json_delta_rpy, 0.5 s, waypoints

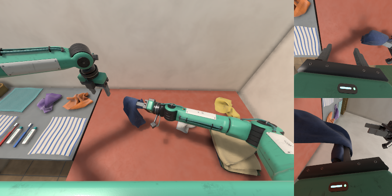R 559 70 1049, 37 92 -11, -38 25 89, 4. L 551 232 1145, 10 -2 -99, -19 -98 0, 69. Base. Head 0 48. Camera 135 1 1570, 67 0 -75, 0 -100 0

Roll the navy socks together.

{"right": {"position": {"x": 1.6, "y": 5.9, "z": 2.2}, "rotation": {"roll": -0.6, "pitch": 14.2, "yaw": -2.1}, "grip": 0.00}, "left": {"position": {"x": 0.0, "y": 0.2, "z": 0.0}}, "base": {"forward": -0.1, "left": 0.1, "turn_left": 0.0}, "head": {"pan": -0.1, "tilt": 0.0}}
